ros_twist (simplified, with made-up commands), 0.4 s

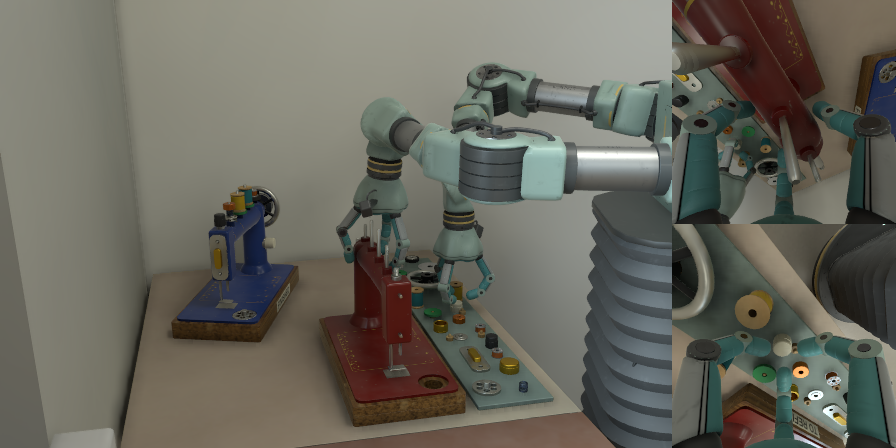R 447 -141 34, 0 0 -100, -56 83 0, 33, tips 0 -25 133, 21 12 133, -21 12 133. L 597 -13 167, 12 -4 -99, 95 30 10, 74, tips 0 45 147, 39 -22 146, -39 -22 146. Base. Camera 493 1234 600, 13 -95 -29, -99 -13 -3

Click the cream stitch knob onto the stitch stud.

right_twist: {linear: {x: 0.000, y: 0.000, z: 0.000}, angular: {x: 0.00, y: 0.00, z: 0.00}}
right_gripper: {position: 0.033}
right_thumb: {thumb_x: 0.000, thumb_y: 0.000, thumb_z: 0.000}
right_index: {index_x: 0.000, index_y: 0.000, index_z: 0.000}
right_middle: {middle_x: 0.000, middle_y: 0.000, middle_z: 0.000}
left_twist: {linear: {x: -0.003, y: 0.002, z: 0.001}, angular: {x: 0.00, y: 0.00, z: 0.00}}
left_gripper: {position: 0.074}
left_thumb: {thumb_x: 0.000, thumb_y: 0.000, thumb_z: 0.000}
left_index: {index_x: 0.000, index_y: 0.000, index_z: 0.000}
left_middle: {middle_x: 0.000, middle_y: 0.000, middle_z: 0.000}
cmd_vel: {linear: {x: 0.000, y: 0.000}, angular: {z: 0.000}}
